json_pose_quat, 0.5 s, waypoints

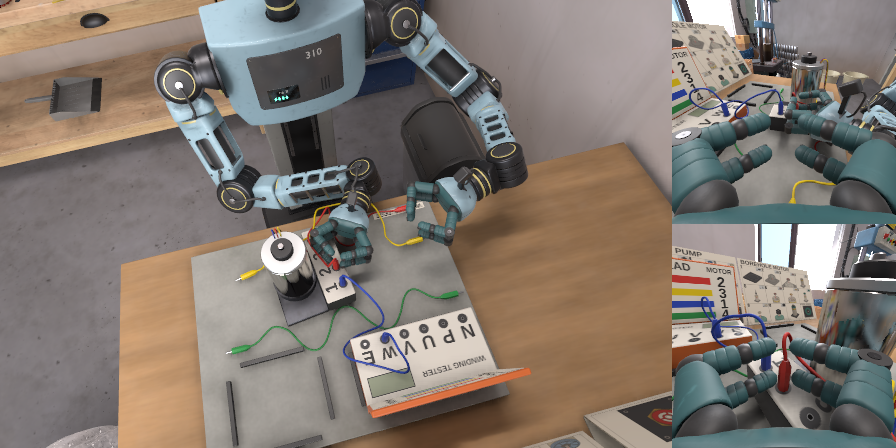R 505 -54 102, 82 -58 3, -58 -81 9, 11, tips 19 -14 108, 19 13 108, -19 15 108, -19 -15 108. L 497 101 155, 19 -97 -16, -98 -19 2, 23, tips 19 20 110, 19 -20 109, -19 -20 109, -19 19 109. Base. Camera 818 -99 848, -47 9 -88, 31 95 -7
{"right": {"position": [0.505, -0.054, 0.102], "rotation": [0.246, 0.672, -0.181, 0.675], "gripper": 0.011, "thumb": [0.019, -0.014, 0.108], "index": [0.019, 0.013, 0.108], "middle": [-0.019, 0.015, 0.108], "ring": [-0.019, -0.015, 0.108]}, "left": {"position": [0.497, 0.101, 0.155], "rotation": [0.419, 0.593, -0.477, 0.495], "gripper": 0.023, "thumb": [0.019, 0.020, 0.110], "index": [0.019, -0.020, 0.109], "middle": [-0.019, -0.020, 0.109], "ring": [-0.019, 0.019, 0.109]}, "base": [0.000, 0.000, 0.000]}

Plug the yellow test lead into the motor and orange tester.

{"right": {"position": [0.481, -0.029, 0.121], "rotation": [0.214, 0.703, -0.134, 0.665], "gripper": 0.023, "thumb": [0.019, -0.020, 0.109], "index": [0.019, 0.019, 0.109], "middle": [-0.019, 0.020, 0.109], "ring": [-0.019, -0.019, 0.109]}, "left": {"position": [0.491, 0.102, 0.142], "rotation": [0.362, 0.629, -0.541, 0.426], "thumb": [0.019, 0.020, 0.109], "ring": [-0.019, 0.018, 0.109]}}
